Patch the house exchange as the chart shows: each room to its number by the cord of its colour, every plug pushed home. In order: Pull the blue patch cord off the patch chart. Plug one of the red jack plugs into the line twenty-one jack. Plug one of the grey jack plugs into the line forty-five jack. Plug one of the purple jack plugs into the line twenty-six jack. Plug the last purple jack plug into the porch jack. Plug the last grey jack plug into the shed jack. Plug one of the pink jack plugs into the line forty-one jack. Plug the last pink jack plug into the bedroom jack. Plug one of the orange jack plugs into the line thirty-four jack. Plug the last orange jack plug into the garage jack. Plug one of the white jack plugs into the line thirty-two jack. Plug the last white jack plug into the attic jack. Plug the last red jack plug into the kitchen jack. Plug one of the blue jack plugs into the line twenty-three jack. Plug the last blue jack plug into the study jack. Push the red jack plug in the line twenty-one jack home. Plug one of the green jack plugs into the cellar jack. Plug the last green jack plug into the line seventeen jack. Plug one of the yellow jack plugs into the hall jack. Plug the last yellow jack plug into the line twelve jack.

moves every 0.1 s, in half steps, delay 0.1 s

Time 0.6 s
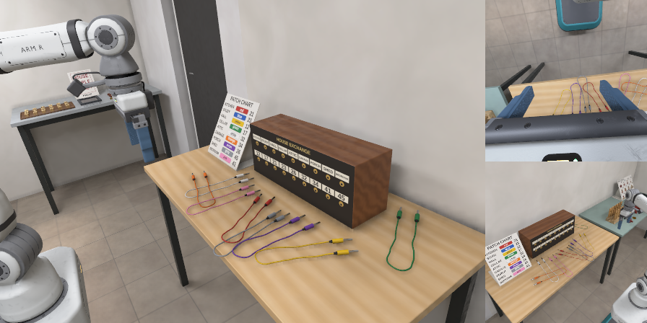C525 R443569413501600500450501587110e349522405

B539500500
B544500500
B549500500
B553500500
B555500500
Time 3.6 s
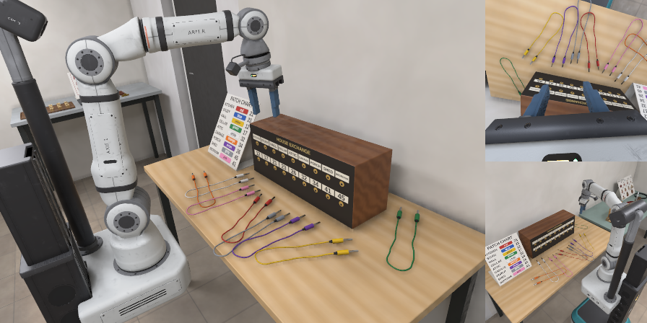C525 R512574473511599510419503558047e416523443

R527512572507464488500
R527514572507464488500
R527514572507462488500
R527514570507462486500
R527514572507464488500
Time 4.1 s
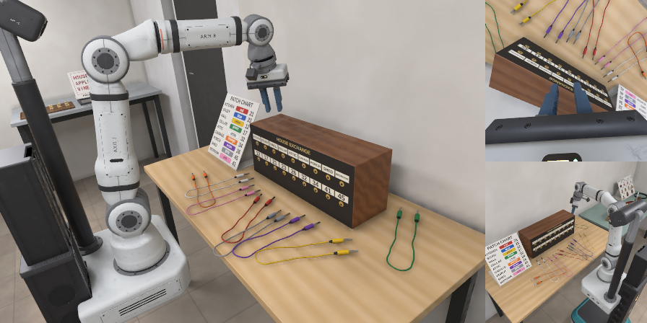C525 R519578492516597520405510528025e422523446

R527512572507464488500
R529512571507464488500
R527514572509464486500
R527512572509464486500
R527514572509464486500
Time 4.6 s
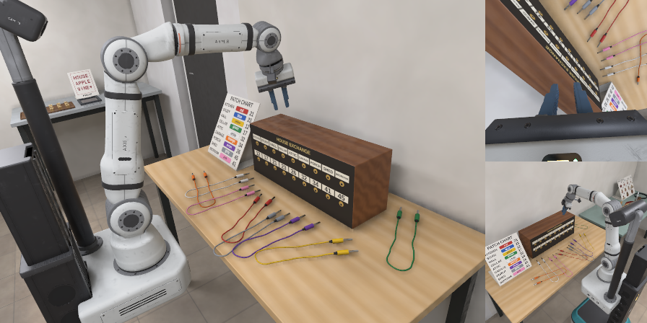C525 R526581510519593532402521497025e431525451

R528514574509464487500
R528512574509464486500
R528512574509464486500
R528514574509464486500
R528514574509464487500
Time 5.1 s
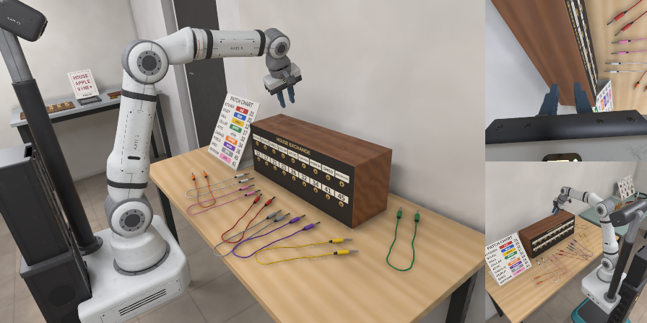C525 R533585530517588544411533468025e441529458

R530514573511464485500
R530512573511464485500
R528512574511464485500
R528514574511466485500
R528514574513466485500
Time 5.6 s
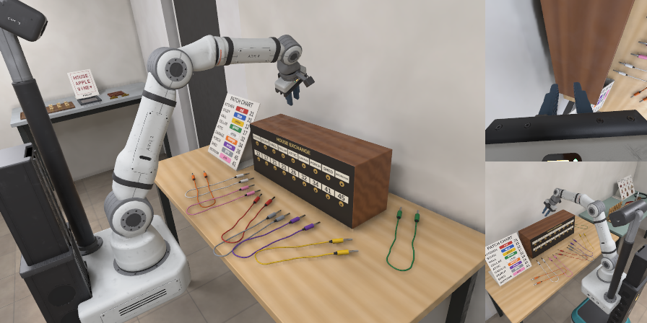C525 R539588547512583555428545447025e451535466

R528512576513466487500
R528514576513466487500
R528514576513466485500
R527512572513466485500
R526510568513470487500
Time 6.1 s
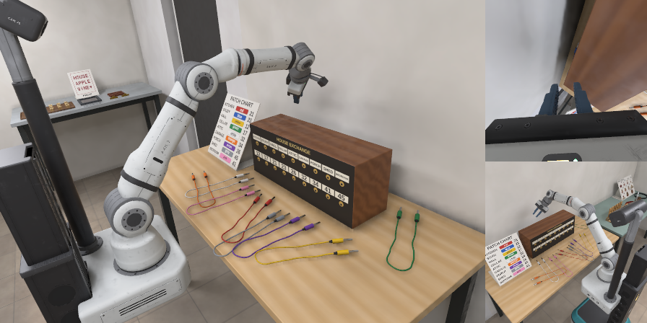C525 R547592569502575566457560433025e467550478

R521510553512476489500
R513506536509484494500
R506500517505492497500
hold
R500500500
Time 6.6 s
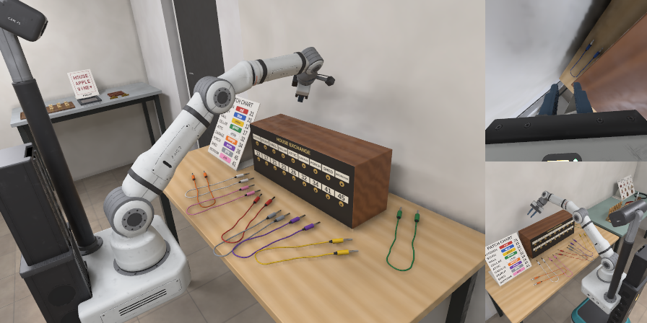C525 R550594577497571571469566432025e474559484

hold
R496500499498500500497
R482500494495502505500
R460500487492504510500
R435500476490506517500
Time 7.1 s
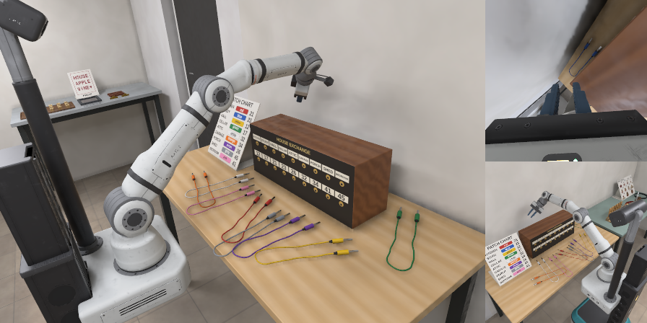C525 R546594576495572569465563431022e472556483

R414502469484506520500
R403504464481506523500
R399504464478508522500
R399504462476508520500
R397504463476508520500
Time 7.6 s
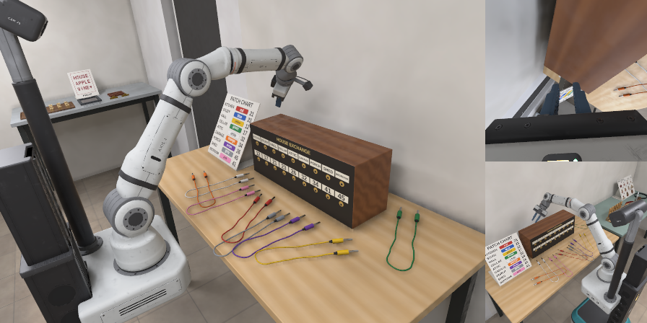C525 R522595567486581557451544425022e456542477

R397506465477510518500
R397508465475512516500
R400520470473512515500
R407536479470514513500
R421560494470516511500
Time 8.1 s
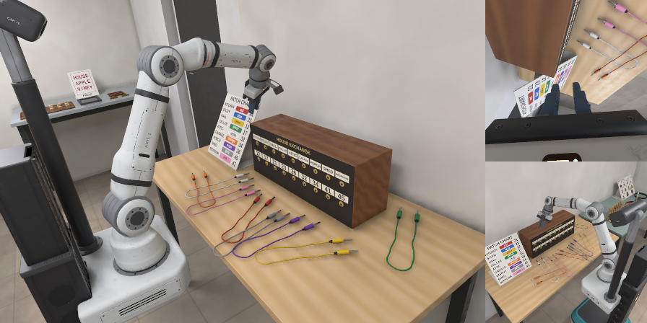C525 R497600559480589540438520424022e441533471

R436576507471516507500
R452586515472516505500
R466582520476516502500
R477564518484512500500
R484544512490508500500
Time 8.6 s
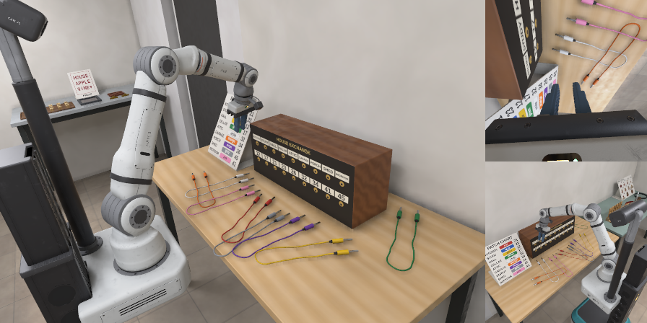C525 R484619562481596522427501432022e440535479

R493520504
R496506501
R500500500500500500500
hold
hold
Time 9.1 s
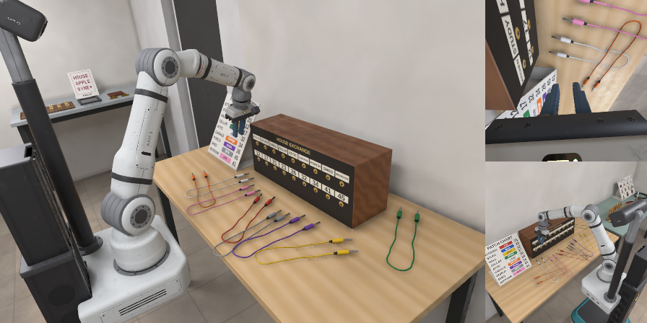C525 R483622563481596521426500433022e440536480

R500492500e500494500
R500482500e500484500
R500470500e500470500
R500460498e500460500
R500450498e498454499
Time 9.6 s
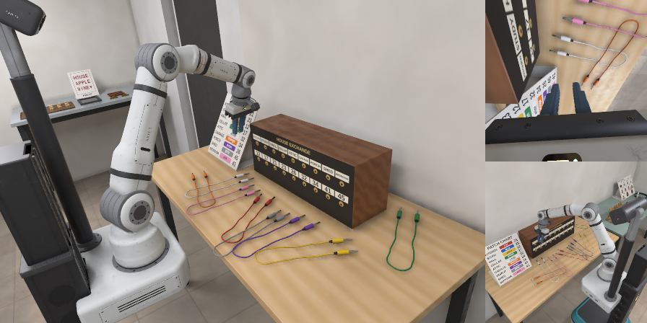C525 R484618563481596521426500433022e440533480

R500444500e498454499
R500448500e500456500
R500454500e500458500
R500460500e500460502
R500460500e500460502
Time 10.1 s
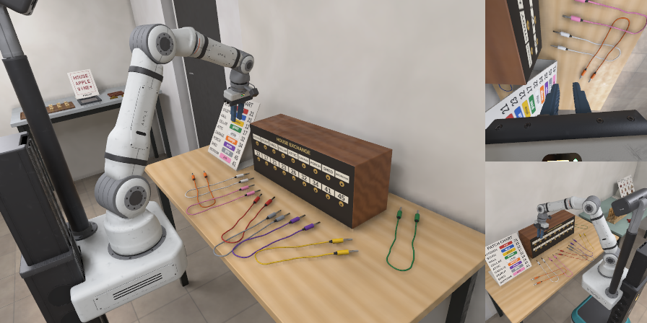C525 R484604563481596521426500433022e440519480

R500460500e500458502
R500458500e500456502
R500454500e500456500
R500458500e500458500
R500460500e500458500
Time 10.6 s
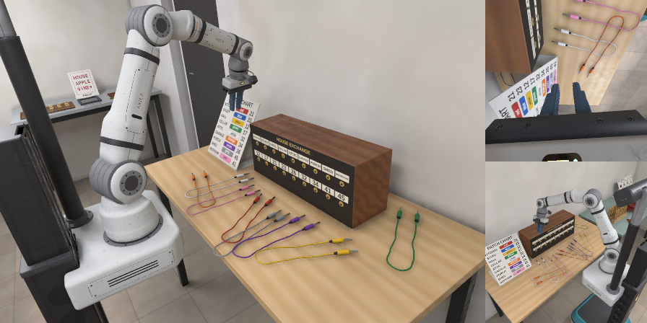C525 R484592563481596521426500433022e440508480

R500458500e500458502
R500456500e500456500
R500456500e500456500
R498456500e500456500
R500462500e500458502
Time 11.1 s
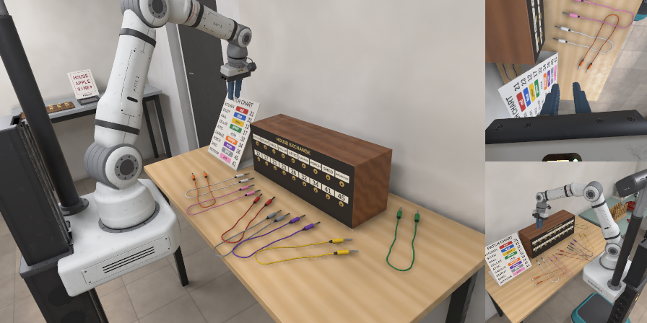C525 R484581563481596521426500433022e440496480

R500472498e503462503
R500486498e502478501
hold
hold
hold
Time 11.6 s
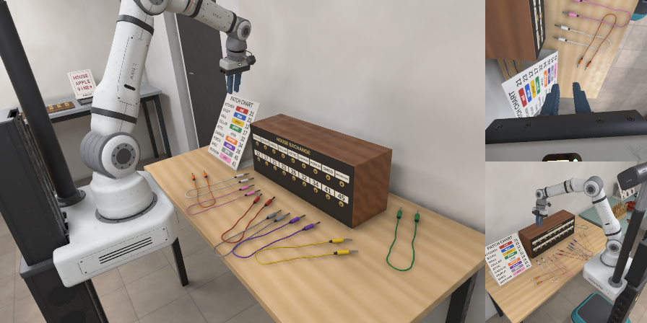C525 R483578563481596521426500433022e440492480

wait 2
B501500503
B501500512
B500500525
R498498500 B500500541
R494498501 B500501554
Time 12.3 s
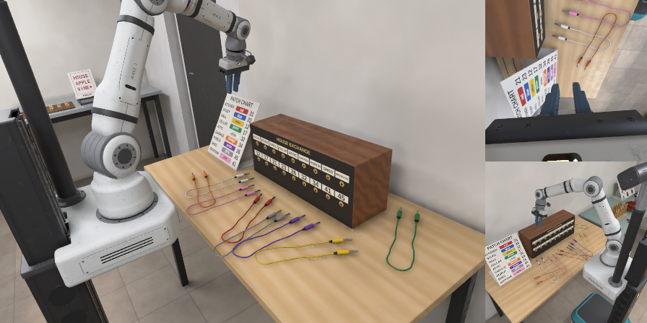C525 R480578565481596520428500431022e438492481

B500502569
R499500502 B502503584
B503503596
R498500500 B503505604
R498500500500498500500 B502506608
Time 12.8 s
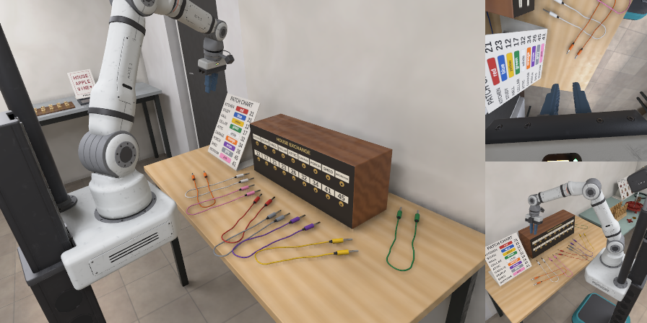C525 R453578577477596516443500418022e428492488

B502508609
R498498499 B503512606
B503514601
B501512597
B501514593
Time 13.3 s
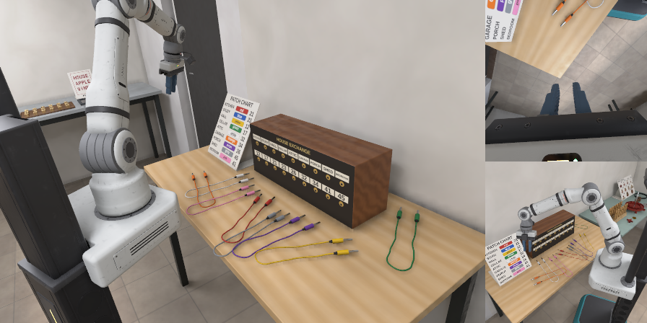C525 R409579588473596507471499404022e412492494

B505520572
R501508512 B504521556
B502518546
R507490488 B503520540
R500498500500502500500 B502522524
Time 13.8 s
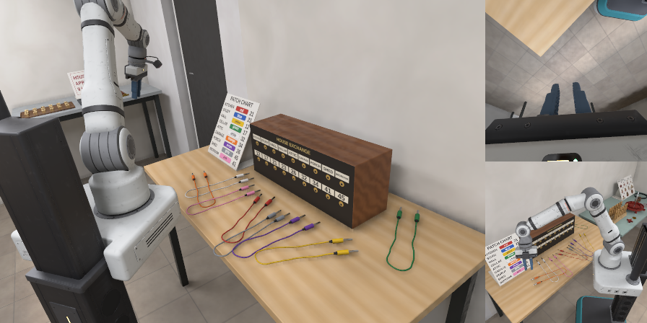C525 R378577585472596503492500400022e401492496

B502522513
R505498497 B506522503
B512522490
R499502504 B518522472
R504504507 B523521457
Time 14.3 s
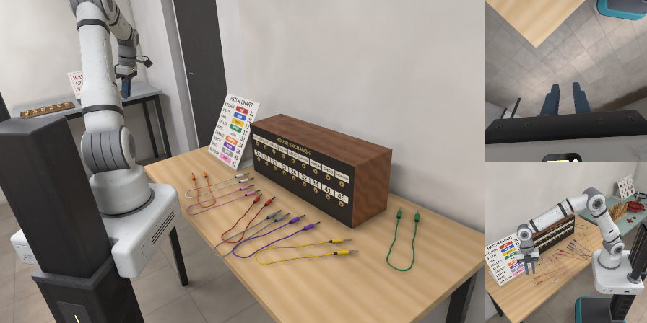C525 R371577586472596501496500400022e400492498

B529520441
R501498498 B534518427
R503502503 B539516416
B542514406
R502500500 B546512399
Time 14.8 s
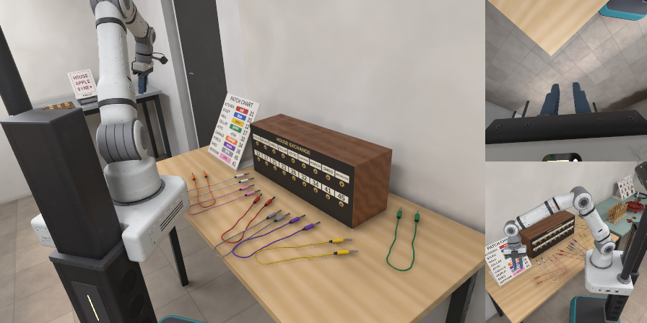C525 R390578606472596503487500401022e412492517

R500498498 B549509394
B551506392
R502500501500502500500 B551504387
B552500385
R502500500 B553496389
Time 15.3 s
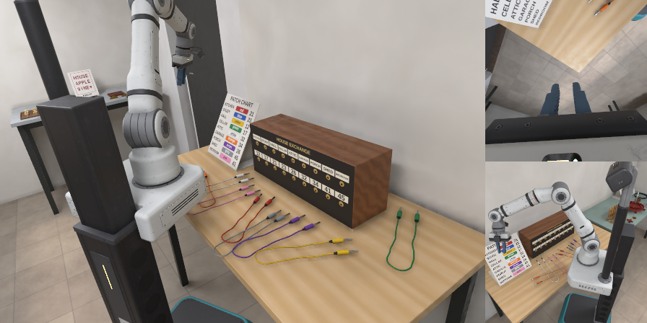C525 R431578628474596509467500406022e435492537

B551494393
B548492400
B545489415
R500498498 B541487435
R500500498500498500500 B535486452
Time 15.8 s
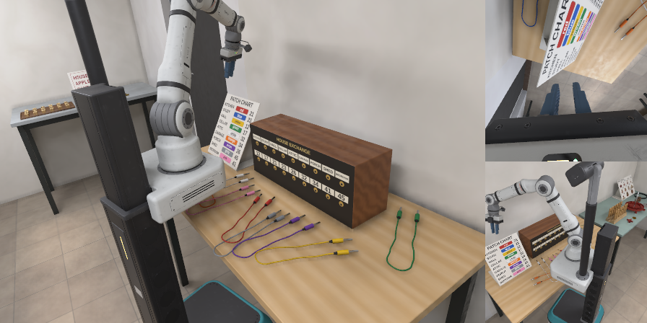C525 R487578639477596516442500419022e465492550

B529484470
R494498499 B523481487
B516480495
B509479502
R494498499
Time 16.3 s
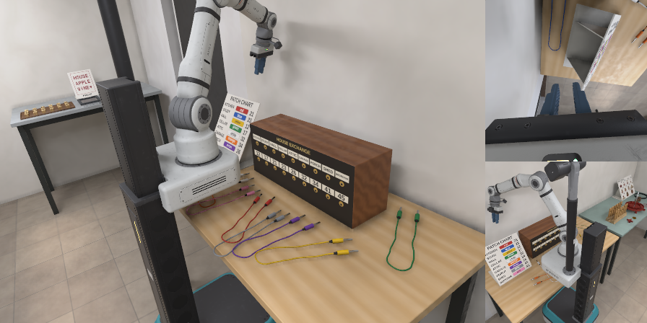C525 R512578641479596518433500426022e477492555

hold
hold
hold
hold
hold
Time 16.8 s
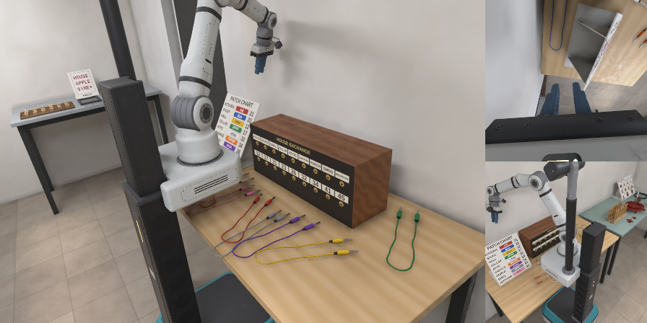C525 R511578642479596518434500425022e477492555

hold
hold
hold
R497518507500504500500 B500500500
R497542515500510500500
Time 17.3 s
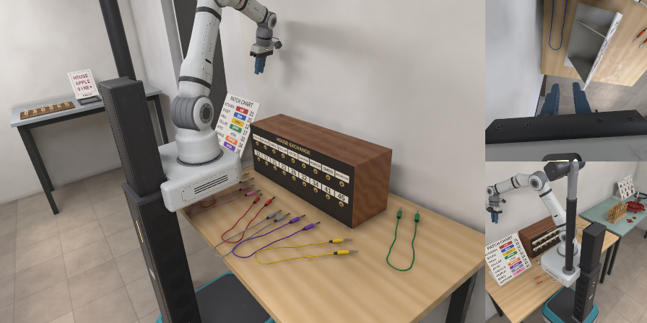C525 R511578642479596518434500425022e477492556

R498570527498518499500
R494586534498522499500
R492596535500524498500
R494600534500522498500
R496598528500520500500
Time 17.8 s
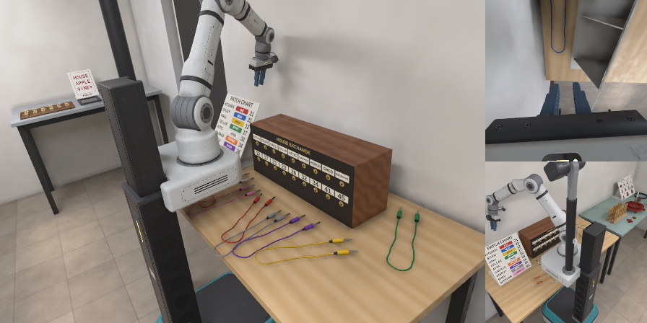C525 R510598650483596520422500437022e480499566

R497594523500514500500
R499590515500510498500
R500588508
R501586504
R502584501502502500500
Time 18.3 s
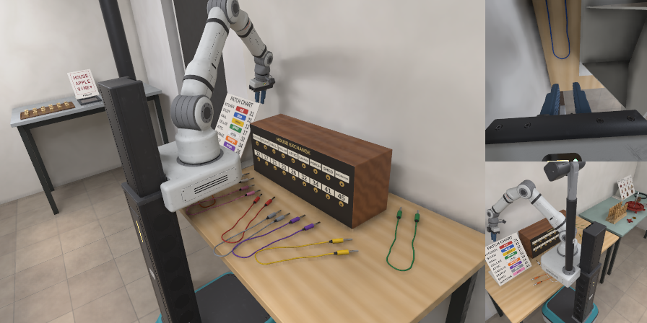C525 R509620654486597521416500445022e483507575

R500582502
R498580500500500500500
R496576499500496500500
R493574497500492500500
R490568494500488500500
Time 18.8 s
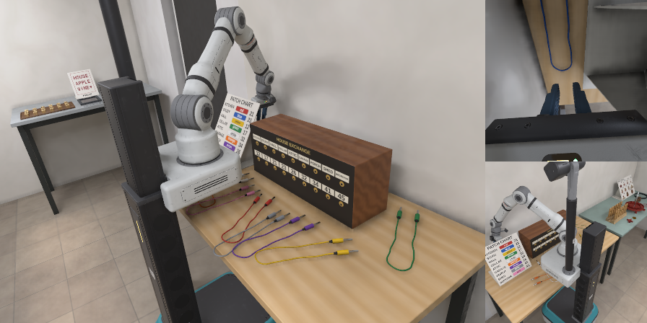C525 R509644654485597521417500444022e488520585

R490564494502482500500
R490558494502478500500
R490554494500478500500
R491546496500482500500
R493536496500486500500
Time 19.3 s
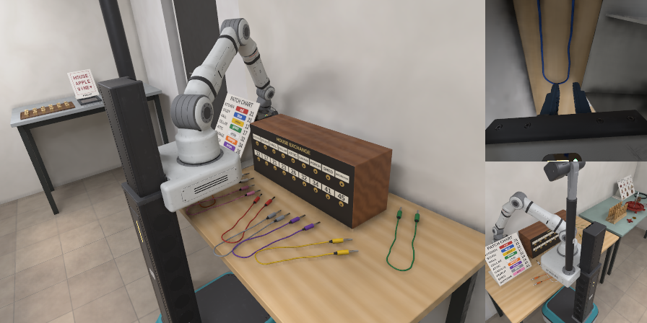C525 R506660653482597518428500431022e491530591

R497518497500492500500
R500504498500496500500
hold
hold
R495522503502496500497
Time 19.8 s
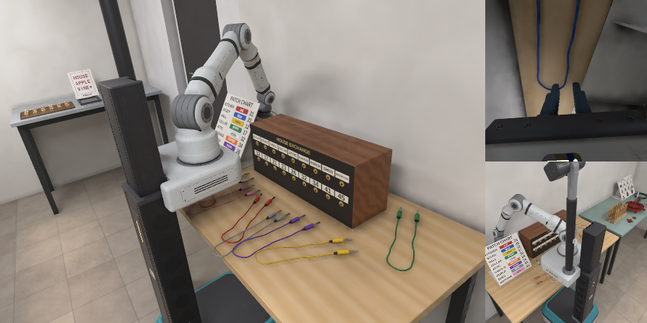C525 R506663652481597517432500427022e491531592

R490542509502492500500
R490550509500492500500
R495540505
R498524500
hold
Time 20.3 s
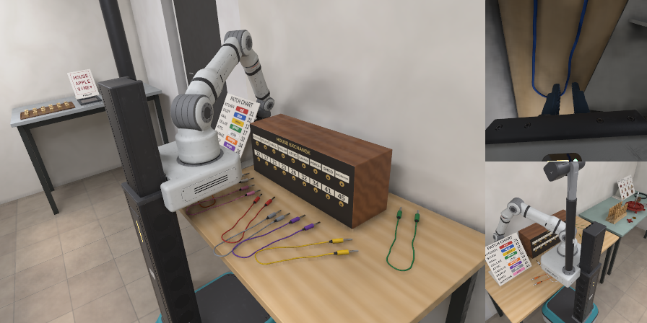C525 R504673653480597517435500424019e492539596

hold
R500498500500500500482
hold
hold
hold
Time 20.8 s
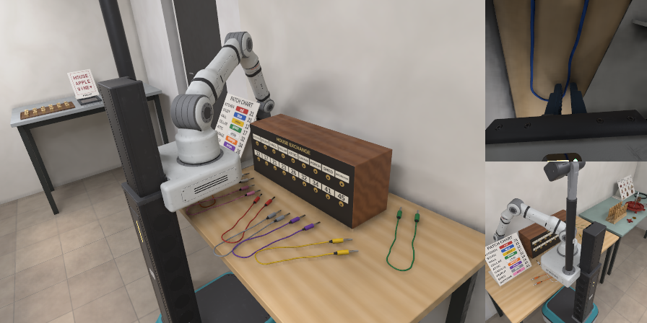C525 R504673653480597517435500424004e492539596

hold
hold
R500500500
hold
hold
R500500500500500500515
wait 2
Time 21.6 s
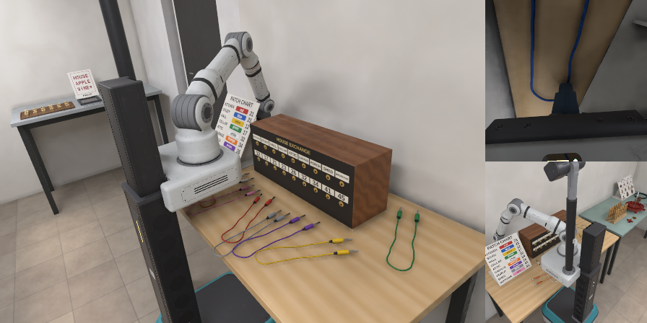C525 R504673654480597517435500424007e492539596

hold
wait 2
R500502500
R498508500
R498510499
R498506499
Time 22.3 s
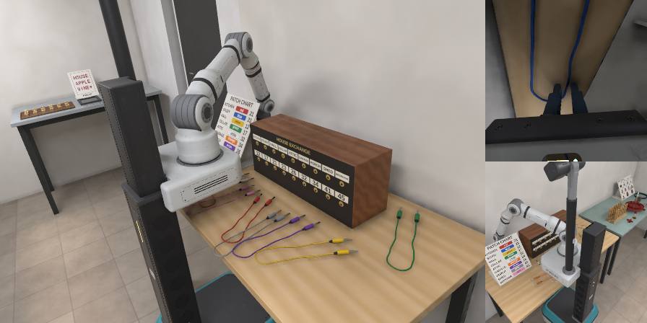C525 R504674654480597517435500424015e492540596

hold
hold
R500504498500500500485
hold
hold
hold
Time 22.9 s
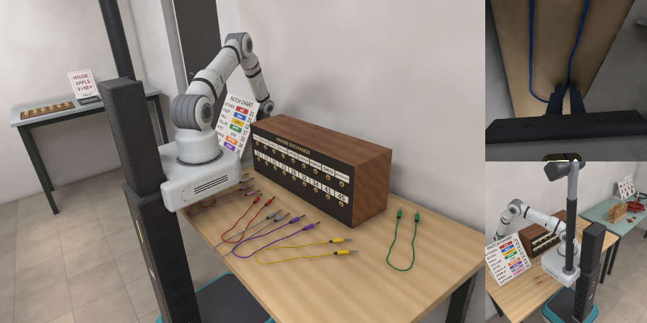C525 R504674653481597517435501424003e492540596

hold
hold
hold
hold
hold
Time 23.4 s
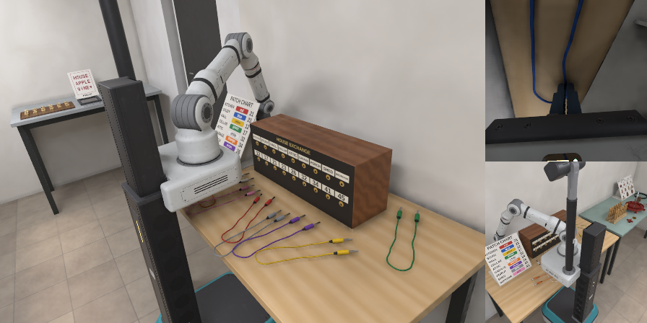C525 R504674653481597517435501424003e492540596

R500484500499502502500
R504462499499504502500
R508440500500508500500
R508432500500512500500
R509430502498518500500
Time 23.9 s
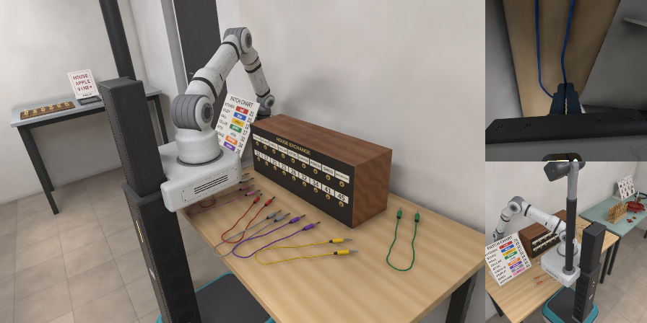C525 R505664653481596518431500428003e491532592

R511432504498522500500
R513432503500524500500
R513432503500524500500
R511428504500520500500
R509424502498512500500
